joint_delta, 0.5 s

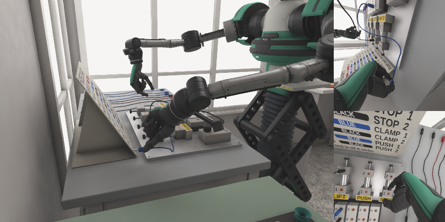R joints 72 32 -66 56 79 -96 49, 534 -215 127, -64 38 -67, 60 -30 -74, 14, tips 15 26 124, 15 67 126, 6 44 75, -10 40 66, -21 39 60. L joints 65 44 -77 66 -71 40 65, 640 218 69, 68 2 -73, 16 97 18, 1, tips 15 -36 124, 16 -59 126, 6 -45 63, -10 -42 57, -22 -41 51. Torso joints 349. Base. Camera 760 782 365, -29 -91 -31, -95 30 0

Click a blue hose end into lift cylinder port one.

R500500500500500500500501t500500500i500500500m500500500r500499499l501500499 L539496513491540766237499t503483494i503519493m500500500r500500500l500500500
